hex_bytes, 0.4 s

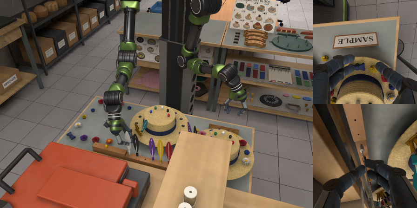R -150 953 891, 38 92 -8, 38 -8 92, 0, tips 0 -6 145, 12 7 147, -12 9 146. L 410 915 1073, 0 100 0, 88 0 -48, 40, tips 0 29 146, 12 -28 146, -12 -28 146. Base. Camera 1086, -1 62 78, 100 1 0

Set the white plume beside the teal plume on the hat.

7BD816749800800800FFF800800800800800800800800800800800800800800800AFD800800800800800800800800800800800800
